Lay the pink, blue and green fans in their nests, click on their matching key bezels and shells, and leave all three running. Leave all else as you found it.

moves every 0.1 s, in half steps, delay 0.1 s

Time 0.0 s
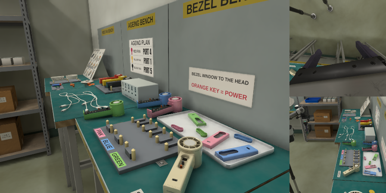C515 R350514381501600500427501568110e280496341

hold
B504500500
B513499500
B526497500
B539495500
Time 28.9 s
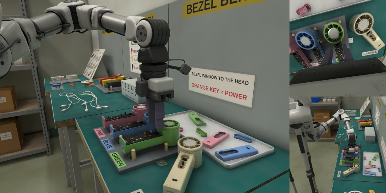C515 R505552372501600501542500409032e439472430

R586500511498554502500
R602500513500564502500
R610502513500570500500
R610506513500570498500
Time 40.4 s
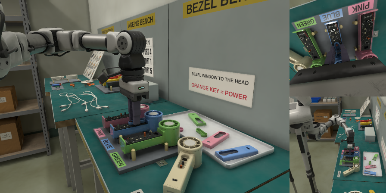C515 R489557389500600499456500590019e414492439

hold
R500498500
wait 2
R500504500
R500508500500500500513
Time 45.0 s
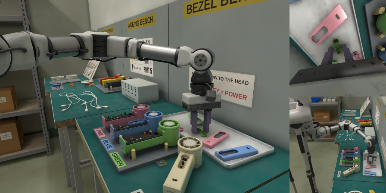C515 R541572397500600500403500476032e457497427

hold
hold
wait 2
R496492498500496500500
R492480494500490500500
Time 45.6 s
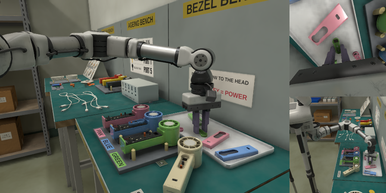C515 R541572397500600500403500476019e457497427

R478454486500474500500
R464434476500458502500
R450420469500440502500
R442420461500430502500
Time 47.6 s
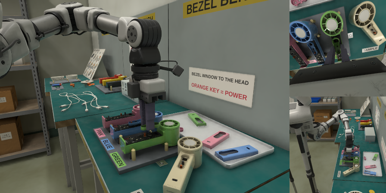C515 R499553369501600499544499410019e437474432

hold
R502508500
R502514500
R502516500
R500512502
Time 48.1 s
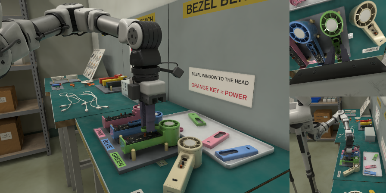C515 R499554369501600499544499410019e437475432

hold
hold
R500502500
hold
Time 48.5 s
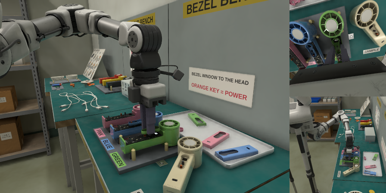C515 R499556369501600499544499410019e437475432

hold
hold
R498500500
R500500500
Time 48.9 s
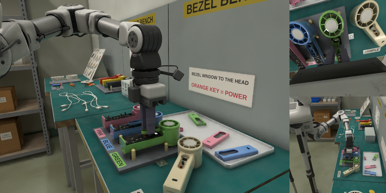C515 R499556369501600500544499410019e437475432

hold
R502500500
hold
R500500502
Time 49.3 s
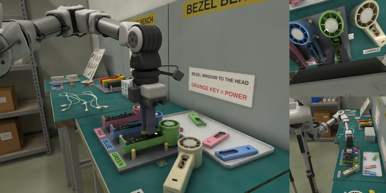C515 R499556369501600499544499410019e437475432

hold
R500502500
hold
hold
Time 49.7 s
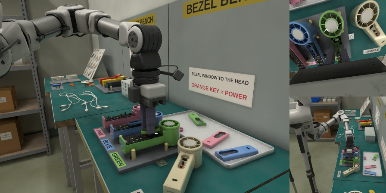C515 R499556369501600499544499410019e437475432

hold
R500506500
R500510500
R500514500
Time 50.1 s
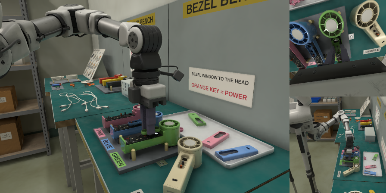C515 R499556369501600500544499410019e438475432

R500512500
R500512500
R500514500
hold
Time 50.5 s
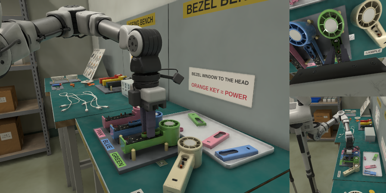C515 R499558369501600500544499410019e438476432

hold
hold
R500508500
R500502500
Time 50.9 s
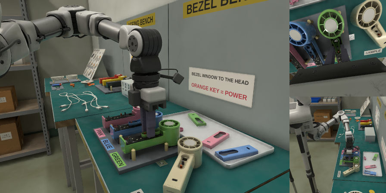C515 R499558369501600500544499410019e438476432

R500496500
R500492500
hold
R500494500
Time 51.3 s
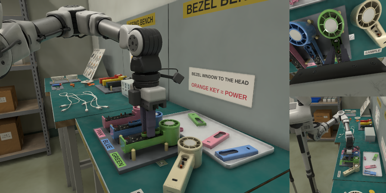C515 R499558369501600499544499410019e438476432

hold
hold
hold
R500504500
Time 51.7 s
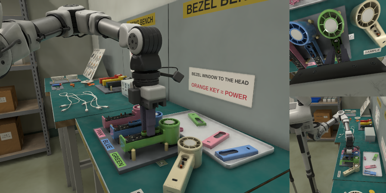C515 R499557369501600499544499410019e438476432

R500508500502500500513
hold
R500502500500500500500
hold
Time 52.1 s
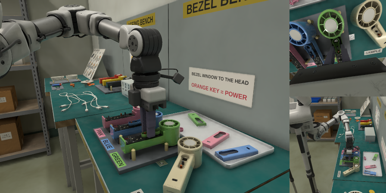C515 R499558369501600500544500410027e438476432

R500502500
hold
hold
hold
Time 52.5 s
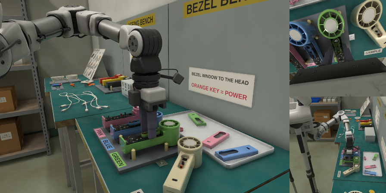C515 R499558369501600500544500410032e438476432

R500494500
R498488498
R490484496
R482484492500500500468
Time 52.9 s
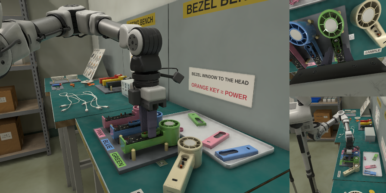C515 R499557369501600500544500410032e438475432

R484488492
R490494494
hold
hold
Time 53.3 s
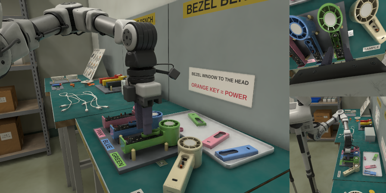C515 R497555368501600500544499410029e436474432

hold
hold
hold
hold
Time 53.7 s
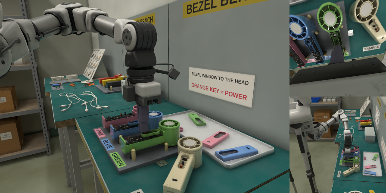C515 R496555368501600500544499410000e436474432

hold
R498506500
R498512500
R500516500
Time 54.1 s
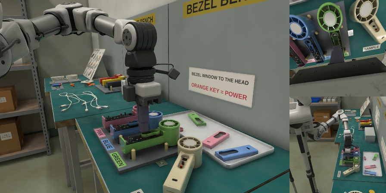C515 R496555368501600500544499410000e436474432

R500512500
R500508500
hold
hold
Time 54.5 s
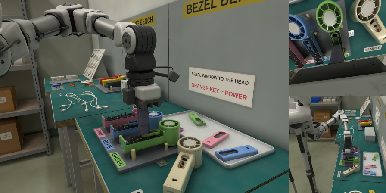C515 R496556368501600500544499410000e437475432

hold
hold
hold
hold
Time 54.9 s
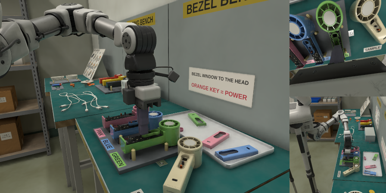C515 R496556368501600500544499410000e437475432

hold
hold
hold
hold
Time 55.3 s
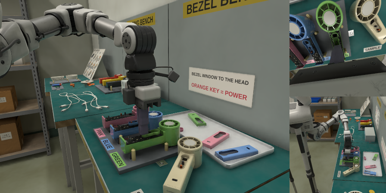C515 R496556368501600500544499410000e437475432

hold
hold
hold
hold
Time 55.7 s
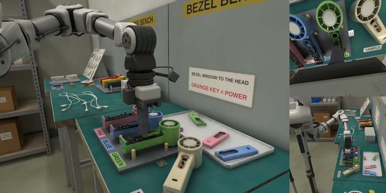C515 R496556368501600500544499410000e437475432

hold
hold
hold
hold
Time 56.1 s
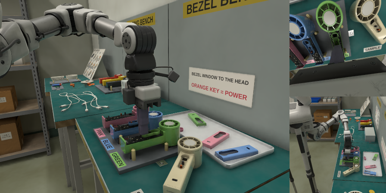C515 R496556368501600500544499410000e437475432

R500498500
R500488502500502500532
R506476508500508500500
R514470518500518500500
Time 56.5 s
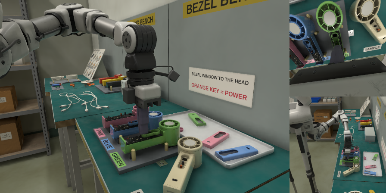C515 R496556368501600500544499410000e436474432

R530478540500538502500
R545490560500558502500
R555498575500572500500
R561500581500580500500
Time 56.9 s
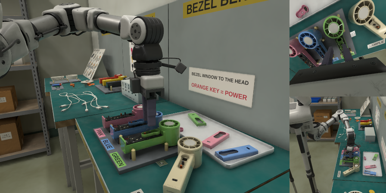C515 R502551375500600500521500402032e434475433

R563500583500582500500
R563502583500584500500
R563514583500584500500
R561530583500582498500
